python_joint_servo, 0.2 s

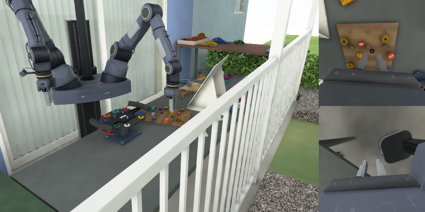R joints -13 12 -22 130 -25 38 117, 321 -261 158, 0 0 -100, -96 28 0, 27. L joints 4 42 -20 98 -11 36 30, 467 335 64, 0 0 -100, 64 -77 0, 27. Torso joints 536. Base. Camera 1524 -305 597, -81 43 -39, 47 88 0
right.servo_j([-0.220, 0.213, -0.378, 2.268, -0.437, 0.670, 2.051])
right.gripper.move(0.027)
left.servo_j([0.071, 0.733, -0.342, 1.709, -0.184, 0.623, 0.520])
left.gripper.move(0.027)
torso.move(0.536)
base.move(0.000, 0.000, 0.000)

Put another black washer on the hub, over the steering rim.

left.servo_j([0.072, 0.760, -0.350, 1.707, -0.169, 0.600, 0.550])
